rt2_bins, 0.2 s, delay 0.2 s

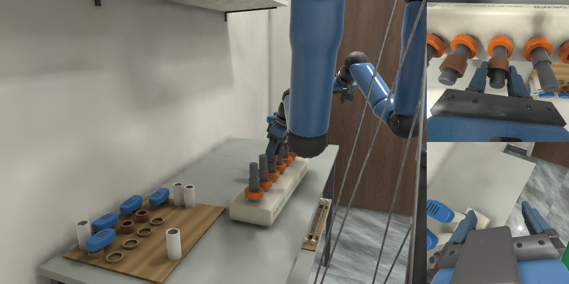R 488 -398 314, 65 -29 -71, -40 -91 0, 94. L 460 -32 163, 35 12 -93, -31 95 0, 41. Base. Camera -384 793 542, 80 -54 -27, -57 -82 -5

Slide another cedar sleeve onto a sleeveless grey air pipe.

0 128 128 128 128 128 128 0 128 128 128 128 128 128 109 128 128 128
